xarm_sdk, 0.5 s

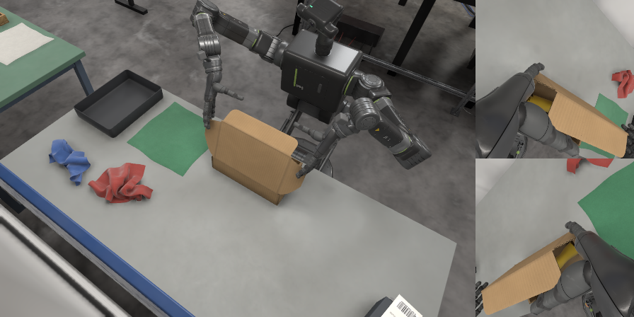R 531 -125 1103, 4 91 -42, 62 -35 -70, 96, tips 20 -13 123, 27 143 97, 8 150 105, -17 144 98, -38 124 85. L 530 134 1104, 6 -90 -42, -62 -37 70, 96, tips 20 13 123, 27 -143 97, 6 -151 105, -18 -145 97, -39 -126 82. Base. Camera 1175 321 1883, -50 -31 -80, -56 83 3
right.set_servo_cartesian([531.4, -124.9, 1103.3, -121.1, -35.3, 16.8])
right.set_gripper_position(850)
right.move_thumb(20.1, -12.7, 123.0)
right.move_index(26.7, 143.2, 96.6)
right.move_middle(7.7, 149.9, 105.4)
right.move_ring(-17.2, 144.4, 97.7)
right.move_little(-38.2, 123.6, 85.0)
left.set_servo_cartesian([530.1, 134.3, 1103.5, 121.3, -35.3, -15.8])
left.set_gripper_position(850)
left.move_thumb(20.0, 12.8, 123.0)
left.move_index(26.9, -143.1, 96.6)
left.move_middle(5.8, -151.3, 104.5)
left.move_ring(-18.0, -145.0, 97.3)
left.move_little(-39.1, -125.7, 82.1)
base.move(0.0, 0.0, 0.0)

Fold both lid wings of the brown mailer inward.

right.set_servo_cartesian([538.5, -157.4, 1102.3, -121.1, -37.2, 18.7])
right.move_thumb(19.9, -12.3, 123.4)
right.move_index(26.8, 142.9, 96.5)
right.move_middle(-0.8, 156.7, 97.7)
right.move_ring(-17.3, 145.1, 97.2)
right.move_little(-37.8, 122.8, 85.4)
left.set_servo_cartesian([536.9, 167.4, 1102.4, 121.1, -37.1, -17.1])
left.move_thumb(19.9, 12.6, 122.9)
left.move_index(26.9, -142.7, 97.3)
left.move_middle(-0.1, -155.1, 98.5)
left.move_ring(-17.9, -145.6, 96.0)
left.move_little(-39.0, -125.7, 82.2)
base.move(0.1, 0.1, 0.0)
